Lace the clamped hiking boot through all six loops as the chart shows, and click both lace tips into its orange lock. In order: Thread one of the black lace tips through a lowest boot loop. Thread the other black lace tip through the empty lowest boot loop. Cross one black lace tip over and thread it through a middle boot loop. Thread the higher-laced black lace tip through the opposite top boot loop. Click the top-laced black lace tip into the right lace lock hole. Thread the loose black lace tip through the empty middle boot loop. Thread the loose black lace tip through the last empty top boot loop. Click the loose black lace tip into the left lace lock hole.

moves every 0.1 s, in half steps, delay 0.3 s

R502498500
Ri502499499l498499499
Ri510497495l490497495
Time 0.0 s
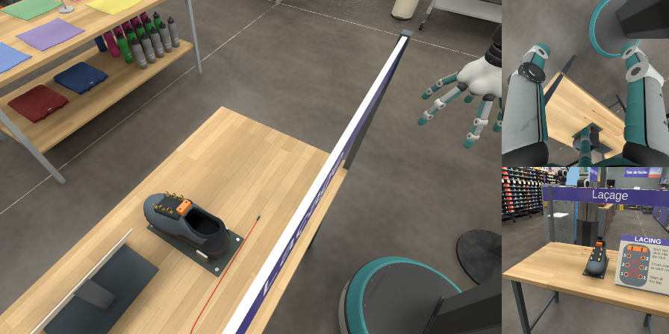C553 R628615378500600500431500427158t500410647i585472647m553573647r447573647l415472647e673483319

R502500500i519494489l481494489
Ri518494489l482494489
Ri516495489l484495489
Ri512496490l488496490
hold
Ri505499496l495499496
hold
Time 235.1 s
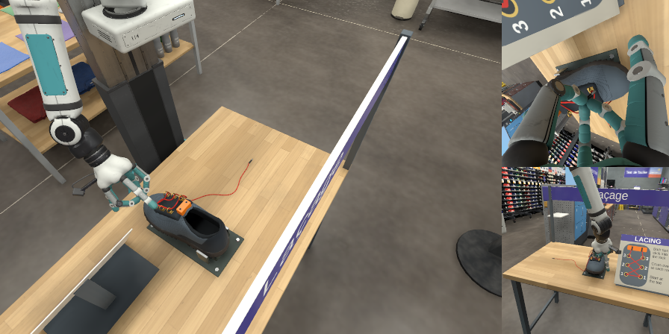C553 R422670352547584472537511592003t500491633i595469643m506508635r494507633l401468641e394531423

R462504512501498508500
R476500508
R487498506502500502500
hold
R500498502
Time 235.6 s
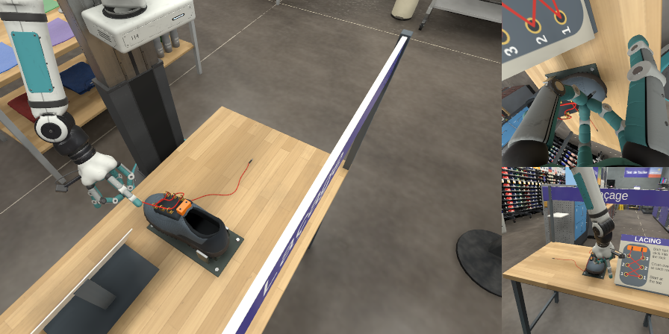C553 R410672355541587474534512593003t500491633i595469643m506508635r494507633l401468641e389530424

hold
hold
hold
hold
hold
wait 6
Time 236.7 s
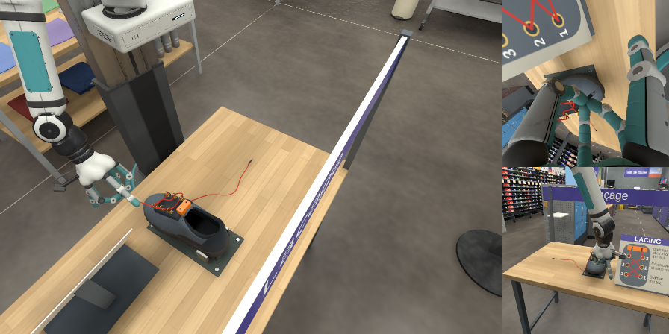C553 R408672355540588475534512593003t500491633i595469643m506508635r494507633l401468641e388530424

hold
hold
hold
hold
hold
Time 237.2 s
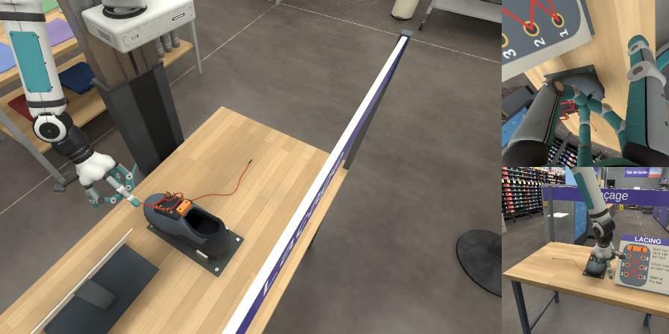C553 R408672355540588475534512593003t500491633i595469643m506508635r494507633l401468641e388530424

hold
hold
hold
hold
hold
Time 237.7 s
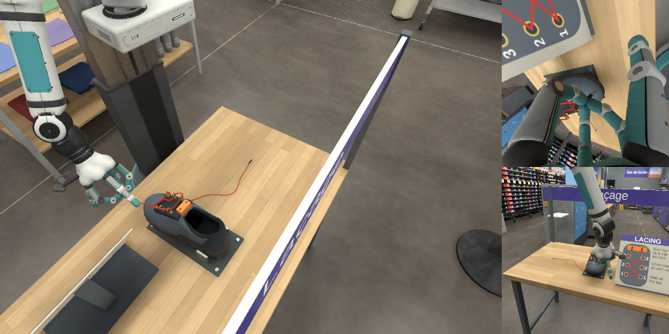C553 R408672355540588475534512593003t500491633i595469643m506508635r494507633l401468641e388530424

hold
hold
hold
hold
hold
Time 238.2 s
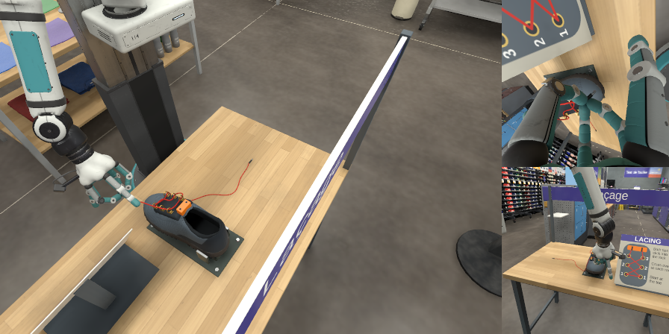C553 R408672355540588475534512593003t500491633i595469643m506508635r494507633l401468641e388530424

hold
hold
hold
hold
hold
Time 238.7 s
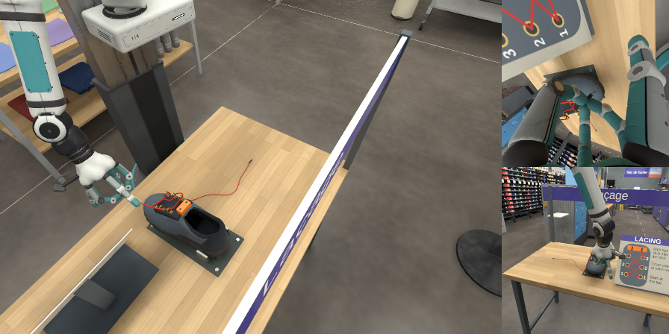C553 R408672355540588475534512593003t500491633i595469643m506508635r494507633l401468641e388530424

hold
hold
hold
hold
hold
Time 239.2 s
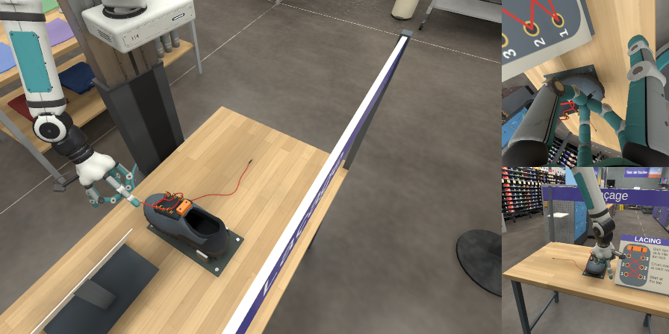C553 R408672355540588475534512593003t500491633i595469643m506508635r494507633l401468641e388530424

hold
hold
hold
hold
hold
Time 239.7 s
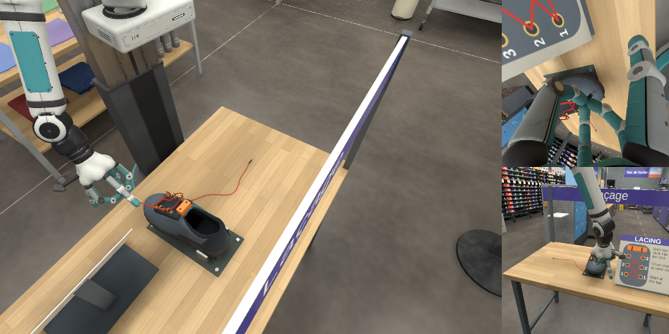C553 R408672355540588475534512593003t500491633i595469643m506508635r494507633l401468641e388530424

hold
hold
hold
hold
hold
